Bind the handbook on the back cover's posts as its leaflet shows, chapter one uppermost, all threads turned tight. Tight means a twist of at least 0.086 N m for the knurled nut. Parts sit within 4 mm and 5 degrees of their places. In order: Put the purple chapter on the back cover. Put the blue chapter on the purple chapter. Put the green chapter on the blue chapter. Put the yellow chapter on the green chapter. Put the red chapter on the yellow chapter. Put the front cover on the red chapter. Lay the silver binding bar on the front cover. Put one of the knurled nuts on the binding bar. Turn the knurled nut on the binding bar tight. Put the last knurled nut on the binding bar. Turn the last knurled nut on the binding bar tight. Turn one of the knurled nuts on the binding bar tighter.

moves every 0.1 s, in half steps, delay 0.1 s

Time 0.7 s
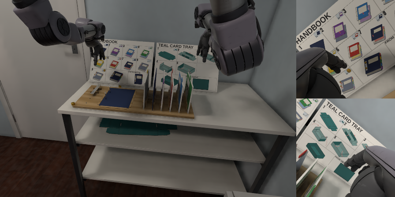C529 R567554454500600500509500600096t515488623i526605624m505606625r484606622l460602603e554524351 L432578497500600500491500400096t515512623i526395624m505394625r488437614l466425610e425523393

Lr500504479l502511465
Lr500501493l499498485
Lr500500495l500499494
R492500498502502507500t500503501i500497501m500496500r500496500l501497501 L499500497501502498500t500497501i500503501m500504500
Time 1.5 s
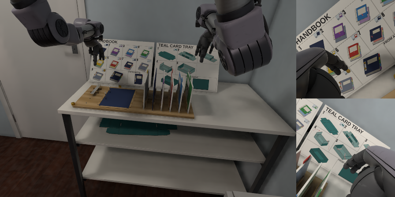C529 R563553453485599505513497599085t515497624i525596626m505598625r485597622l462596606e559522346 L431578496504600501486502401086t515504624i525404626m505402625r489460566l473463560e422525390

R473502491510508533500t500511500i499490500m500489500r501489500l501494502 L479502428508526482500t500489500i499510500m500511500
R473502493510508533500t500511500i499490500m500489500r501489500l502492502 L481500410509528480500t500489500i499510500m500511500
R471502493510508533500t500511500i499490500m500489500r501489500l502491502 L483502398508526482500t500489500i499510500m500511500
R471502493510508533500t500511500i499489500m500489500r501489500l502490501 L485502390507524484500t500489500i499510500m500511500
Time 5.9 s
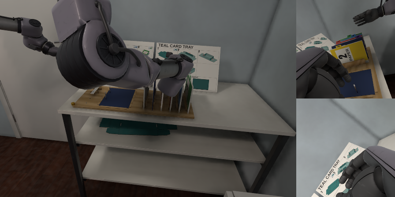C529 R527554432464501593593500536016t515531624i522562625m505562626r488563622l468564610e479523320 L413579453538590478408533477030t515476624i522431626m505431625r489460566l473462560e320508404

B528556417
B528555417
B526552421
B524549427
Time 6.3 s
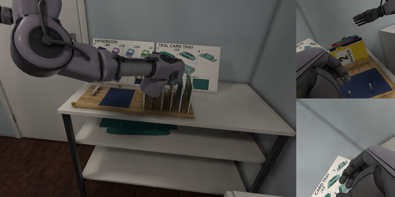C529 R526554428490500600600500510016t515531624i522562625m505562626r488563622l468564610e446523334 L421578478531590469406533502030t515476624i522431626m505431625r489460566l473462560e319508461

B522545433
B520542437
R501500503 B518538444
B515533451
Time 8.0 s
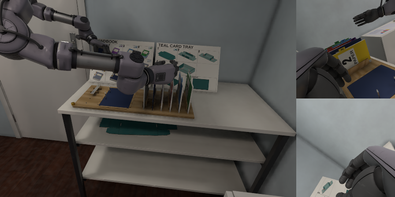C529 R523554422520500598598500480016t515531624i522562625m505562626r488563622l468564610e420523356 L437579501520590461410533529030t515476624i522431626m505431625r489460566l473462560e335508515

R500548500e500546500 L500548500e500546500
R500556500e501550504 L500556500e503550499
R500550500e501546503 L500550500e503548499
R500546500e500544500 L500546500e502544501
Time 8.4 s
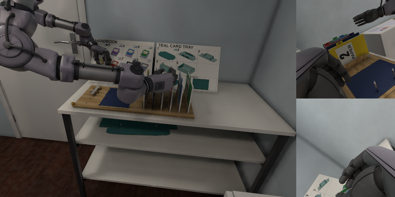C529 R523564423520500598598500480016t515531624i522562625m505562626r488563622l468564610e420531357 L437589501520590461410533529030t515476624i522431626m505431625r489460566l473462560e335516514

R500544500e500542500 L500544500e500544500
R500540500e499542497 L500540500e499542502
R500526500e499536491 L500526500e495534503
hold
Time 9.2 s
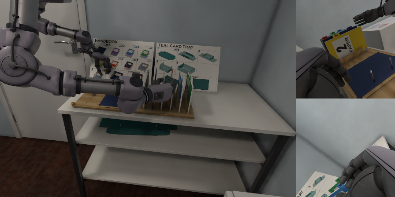C529 R523573422520500598598500480016t515531624i522562625m505562626r488563622l468564610e419543356 L437598501520590461410533529030t515476624i522431626m505431625r489460566l473462560e335528515

R496528507500498500500 L492500504
R493556515 L487500506500498500500
R493572515500498500500 L487500508
R496570505
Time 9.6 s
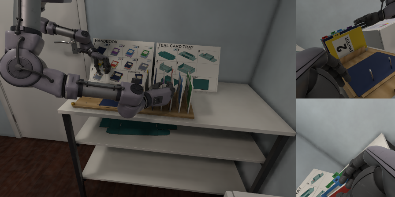C529 R522582425518500598598500482016t515531624i522562625m505562626r488563622l468564610e421546362 L435598502520590462410533528030t515476624i522431626m505431625r489460566l473462560e333526517

R501546498
hold
hold
R500502500
hold
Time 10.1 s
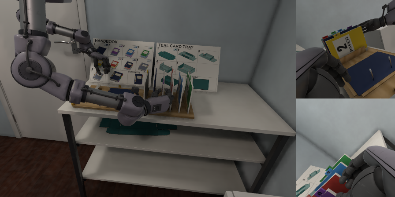C529 R522588425518500598598500482016t515531624i522562625m505562626r488563622l468564610e423547365 L435598502521590461410533528030t515476624i522431626m505431625r489460566l473462560e333526517

R499500502
R502500513
R501500528
R505500537
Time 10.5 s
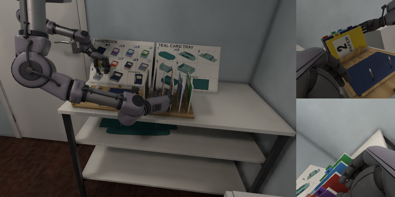C529 R522588427518500598598500482016t515531624i522562625m505562626r488563622l468564610e423548367 L435598502521590461410533528030t515476624i522431626m505431625r489460566l473462560e333526517

R503500537
R503500535
R503500535
R503500522
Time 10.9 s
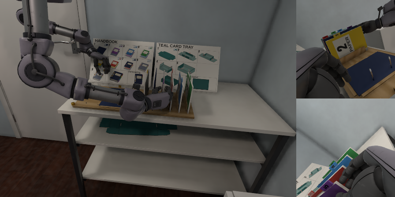C529 R523588435518500598598500482016t515531624i522562625m505562626r488563622l468564610e422550373 L435598502521590461410533528030t515476624i522431626m505431625r489460566l473462560e333526517

hold
hold
R500500500
R499500502
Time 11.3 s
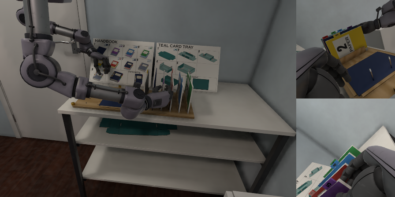C529 R523588436518500598598500482016t515531624i522562625m505562626r488563622l468564610e422550374 L435598502521590461410533528030t515476624i522431626m505431625r489460566l473462560e333526517

Rt500504500i500497500m500496500r500496500l501496500
Rt500505500i500496500m500494500r500494500l501494500
Rt500505500i500496500l501494500
Rt500505500i500496500m500494499r501494500l501494500
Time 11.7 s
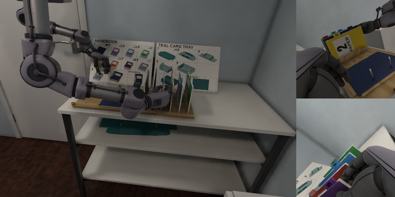C529 R523588436518500598598500482007t515536624i521559625m505557626r488558622l470558610e422551374 L435598502521590461410533528030t515476624i522431626m505431625r489460566l473462560e333526517

Rt500504500i500496500m500494499r501494500l501494500
Rt501500500i500495500m500499500r501494500
Ri500495500r500499499l500499499
Rt500503499m500499499r500498499l500498499
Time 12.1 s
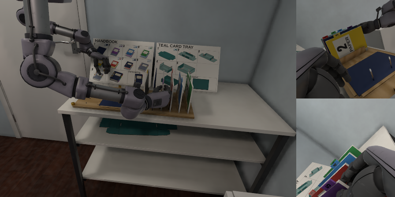C529 R523588436518500598598500482005t515535625i521554625m505555626r489554623l470555610e422551374 L435598502521590461410533528030t515476624i522431626m505431625r489460566l473462560e333526517

Rt501517495i500495498m500495498r500496498l500497499
Rt503529488i499489494m500492496l500498499
Rt505537482i499484491m500490495r500494497l500497499
Rl500497499
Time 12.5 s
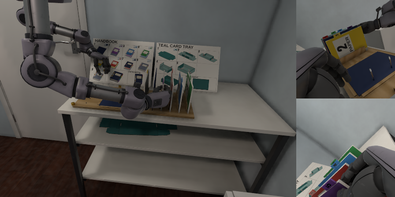C529 R523588436518500598598500482001t514538624i521553625m505554625r489554622l470555609e422551374 L435598502521590461410533528030t515476624i522431626m505431625r489460566l473462560e333526517

R498496499499500502500t506534483i499483492m500489495l500498499
R498486499495500503500l500497499
R497468501489500503500l500498499
R497452501480500504500
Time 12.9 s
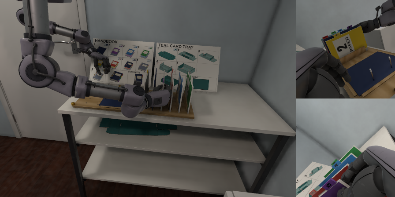C529 R523586436518504598598499482000t514538624i521553625m505554625r489554622l470555609e420550373 L435598502521590461410533528030t515476624i522431626m505431625r489460566l473462560e333526517

R498440499478500503500
R501428498478500503500
R502418501480502504500
R504412501480502504500l500499500
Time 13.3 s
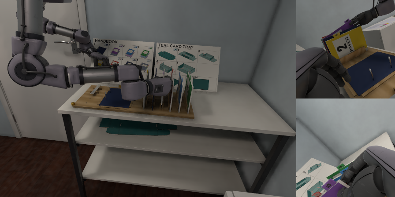C529 R523573436516521596599499484000t514538624i521553625m505553625r489554621l470554609e412550376 L435598502521590461410533528030t515476624i522431626m505431625r489460566l473462560e333526517

R508402501483502507500
R520378498492500512500
R533364496500498521500r500498499
R550362495503496530500
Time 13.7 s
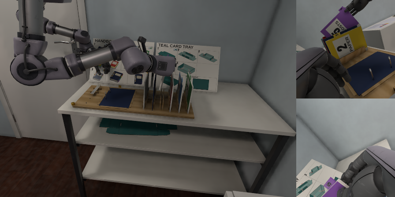C529 R525553436515529594599504484000t515538624i521554625m505552625r489551620l470554609e412551379 L435598502521590461410533528030t515476624i522431626m505431625r489460566l473462560e333526517

R554380495507492542500
R546406496512490552500
R528438497516490560500
R507474498519490565500
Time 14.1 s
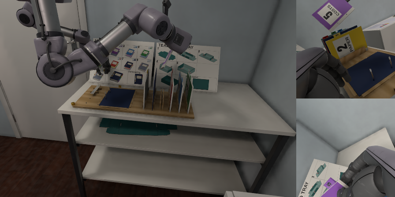C529 R534530435498525597591541491000t515538624i521554625m505552625r489552621l470554609e442546367 L435598502521590461410533528030t515476624i522431626m505431625r489460566l473462560e333526517

R487508500521490566500
R468532502525492565500
R451548503526496563500t506535482i499482491m500490495r500499500
R431562505525502559500
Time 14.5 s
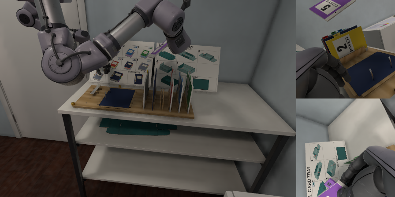C529 R530532435486508599567574504000t515538625i521553625m505553625r489552621l470554609e447542360 L435598502521590461410533528030t515476624i522431626m505431625r489460566l473462560e333526517

R413572508524506554500
R396582510524510550500
R387584512520514542500
R382588512518516535500
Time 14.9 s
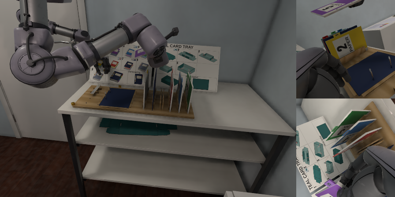C529 R509549437494486599534593515000t515538625i521553624m505553625r489552621l470554609e425542354 L435598502520590461410533528030t515476624i522431626m505431625r489460566l473462560e333526517

R382590512514516528500
R383592510510514522500
R394598510506510515500
R412614507503506505500i499484492
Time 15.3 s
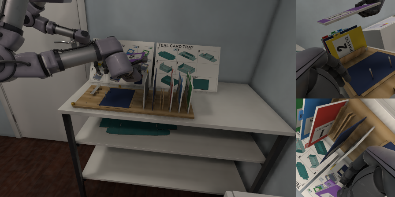C529 R488565439507479597521596520000t515538625i521553624m505553625r489552621l470554609e404541358 L435598502520590461410533528030t515476624i522431626m505431625r489460566l473462560e333526517

R437620507498504499500
R463618505495502496500
R480598502
R494566500496498499500
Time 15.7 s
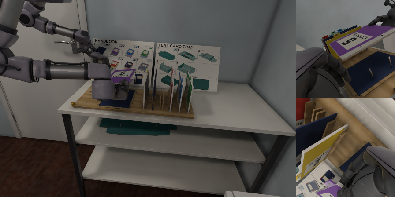C529 R476591440509480597522596518000t515538625i521553624m505553625r489552621l470554609e391543372 L435598502521590462410533528030t515476624i522431626m505431625r489460566l473462560e333526517

R498538499
R499514502
R500504500
hold
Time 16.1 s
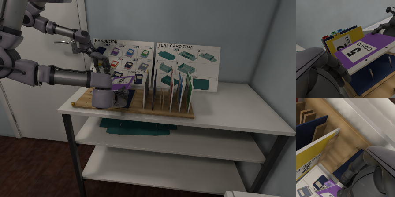C529 R476596440509481598522596517000t515538625i521553624m505553625r489552621l470554609e392544374 L435598502521590461410533528030t515476624i522431626m505431625r489460566l473462560e333526517

hold
R500498500
hold
R499506502500498500500
R499514504498498499500
R500518506497498501500
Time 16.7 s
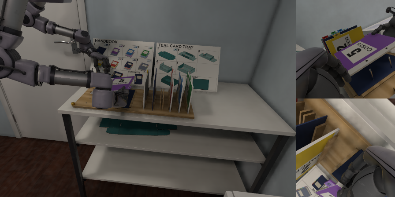C529 R476597440508482598523596516000t515538625i521553624m505553625r489552621l470554609e392545375 L435598502521590461410533528030t515476624i522431626m505431625r489460566l473462560e333526517

R501518504497498501500
R499518502498498499500
R500520500
R500520500
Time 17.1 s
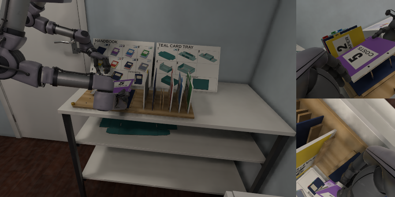C529 R475601441506484598522596515000t515538625i521553624m505553625r489553621l470554609e393545376 L435598502521590461410533528030t515476624i522431626m505431625r489460566l473462560e333526517

R502518501
R500516500496500501500i499484493m500489494r500499500
R500514500489502503500
R499510502478504503500
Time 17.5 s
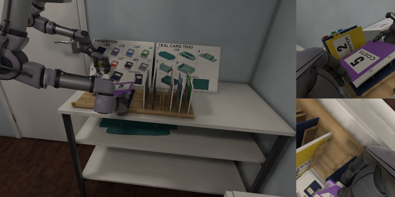C529 R476605441506486599522597512000t515538625i521553625m505553625r489553621l470554609e395546378 L435598502521590461410533528030t515476624i522431626m505431625r489460566l473462560e333526517

R499508502470506503500
R499504502463508503500
R499504502461508504500
R499502502474506502500
